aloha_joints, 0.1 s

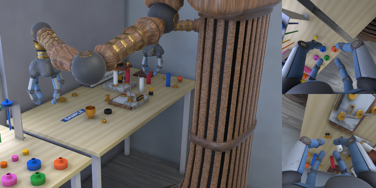R joints 70 69 -103 127 62 -90 70, 531 -284 162, 7 0 -100, 98 -21 7, 46, tips 0 -33 179, 33 0 179, 0 33 179, -33 0 179. L joints 100 78 -91 123 79 -96 112, 445 560 268, 0 0 -100, 0 -100 0, 69, tips 0 45 179, 44 0 179, 0 -44 179, -44 0 179. Torso joints 384. Base. Camera -777 1442 874, 58 -72 -37, -77 -63 2
[1.742, 1.353, -1.581, 2.143, 1.378, -1.678, 1.959, 0.35, 0.000, 0.045, 0.179, 0.044, 0.000, 0.179, 0.000, -0.044, 0.179, -0.044, 0.000, 0.179, 1.221, 1.210, -1.799, 2.208, 1.088, -1.573, 1.229, 0.24, 0.000, -0.033, 0.179, 0.033, 0.000, 0.179, 0.000, 0.033, 0.179, -0.033, 0.000, 0.179, 0.384, 0.000, 0.000, 0.000]

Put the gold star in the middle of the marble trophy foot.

[1.741, 1.355, -1.579, 2.144, 1.380, -1.680, 1.960, 0.36, 0.000, 0.045, 0.179, 0.045, 0.000, 0.179, 0.000, -0.045, 0.179, -0.044, 0.000, 0.179, 1.235, 1.183, -1.860, 2.171, 1.027, -1.527, 1.213, 0.23, 0.000, -0.033, 0.179, 0.033, 0.000, 0.179, 0.000, 0.032, 0.179, -0.032, 0.000, 0.179, 0.383, 0.000, 0.000, -0.001]
